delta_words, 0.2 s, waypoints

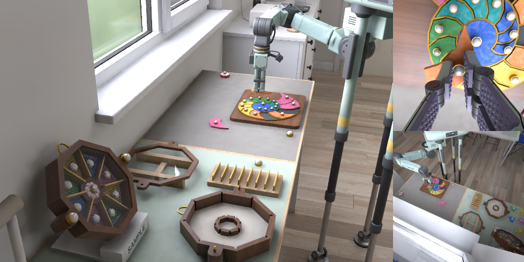R 256 663 1710, 0 100 1, -16 1 -99, 12. Base. Camera 756, 0 45 89, 100 0 0

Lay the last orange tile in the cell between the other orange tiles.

R right 9 down 1 near 56 tipaway 0 close 12 B500500500
